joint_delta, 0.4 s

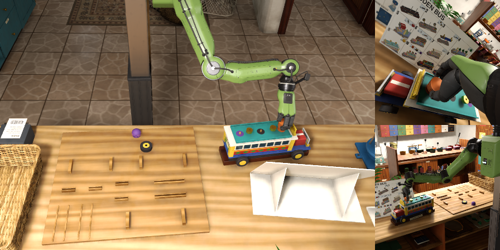R joints 20 38 80 -101 82, 467 -525 185, -2 3 -100, -11 -99 -3, 32, tips 17 22 124, 24 69 125, 6 69 125, -10 43 56. Torso joints 900. Base. Camera -43 -1477 1172, 9 69 -72, 100 -8 4

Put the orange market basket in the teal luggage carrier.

R502501503495499485t500511498i500495499m500495499r500500500 T491 B500500500
